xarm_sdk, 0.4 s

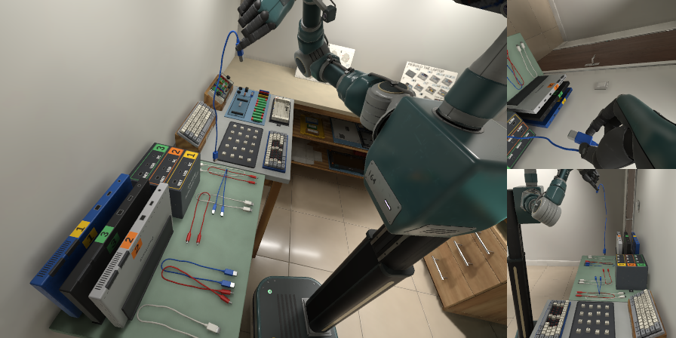R 419 -233 562, 62 -13 -77, 19 98 0, 3, tips 17 34 124, 16 59 125, 7 45 63, -10 43 56, -22 42 51. Base. Camera 440 329 716, -14 -72 -68, -99 4 16
arm.set_servo_cartesian([419.3, -232.7, 561.6, -179.7, 39.5, 169.1])
arm.set_gripper_position(29)
arm.move_thumb(16.6, 34.0, 124.0)
arm.move_index(15.6, 59.4, 125.3)
arm.move_middle(6.6, 45.3, 62.5)
arm.move_ring(-10.0, 42.7, 56.0)
arm.move_little(-21.7, 41.7, 51.2)
base.move(0.0, 0.0, 0.0)

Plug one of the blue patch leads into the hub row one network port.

arm.set_servo_cartesian([421.8, -232.0, 559.9, -179.8, 39.7, 169.0])
arm.set_gripper_position(3)
arm.move_thumb(16.7, 42.6, 121.3)
arm.move_index(16.6, 50.9, 122.6)
arm.move_ring(-10.1, 43.0, 55.9)
arm.move_little(-21.1, 41.0, 51.5)
base.move(-0.1, -0.2, 0.0)
